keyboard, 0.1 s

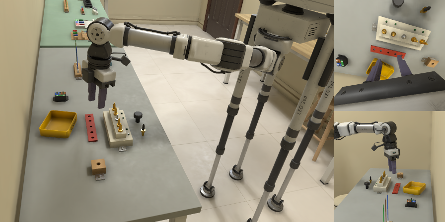R -169 485 771, -7 100 -4, 70 2 -71, 42. Camera 590, 6 54 84, 99 -11 0

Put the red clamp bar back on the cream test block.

> a3 f3 s1 i1 q11 l1
